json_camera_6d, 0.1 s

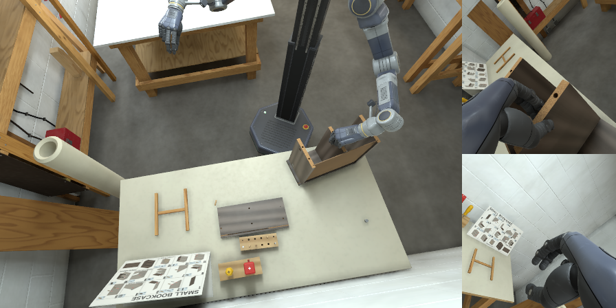R -229 -424 967, -16 77 61, -15 59 -79, 30, tips 15 24 124, 23 69 125, 6 69 126, -10 40 66, -21 39 59. L 475 -56 1071, 6 40 92, 100 2 -8, 6, tips 24 -36 123, 23 -60 125, 6 -54 123, -10 -43 56, -22 -42 51. Base. Camera 2031, -8 -40 -91
{"right": {"position": [-0.229, -0.424, 0.967], "rotation": [0.975, 0.220, -0.023, -0.152, 0.593, -0.790], "gripper": 0.030, "thumb": [0.015, 0.024, 0.124], "index": [0.023, 0.069, 0.125], "middle": [0.006, 0.069, 0.126], "ring": [-0.010, 0.040, 0.066], "little": [-0.021, 0.039, 0.059]}, "left": {"position": [0.475, -0.056, 1.071], "rotation": [0.046, -0.918, 0.394, 0.997, 0.017, -0.077], "gripper": 0.006, "thumb": [0.024, -0.036, 0.123], "index": [0.023, -0.060, 0.125], "middle": [0.006, -0.054, 0.123], "ring": [-0.010, -0.043, 0.056], "little": [-0.022, -0.042, 0.051]}, "base": [0.000, 0.000, 0.000]}

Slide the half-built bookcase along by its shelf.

{"right": {"position": [-0.230, -0.424, 0.967], "rotation": [0.975, 0.219, -0.024, -0.153, 0.593, -0.791], "gripper": 0.030, "thumb": [0.015, 0.025, 0.124], "index": [0.023, 0.069, 0.125], "middle": [0.006, 0.069, 0.126], "ring": [-0.010, 0.040, 0.066], "little": [-0.021, 0.039, 0.059]}, "left": {"position": [0.474, -0.058, 1.067], "rotation": [0.045, -0.919, 0.392, 0.997, 0.016, -0.077], "gripper": 0.000, "thumb": [0.024, -0.083, 0.091], "index": [0.019, -0.033, 0.112], "middle": [0.005, -0.035, 0.111], "ring": [-0.010, -0.043, 0.056], "little": [-0.022, -0.042, 0.051]}, "base": [0.000, 0.000, 0.000]}
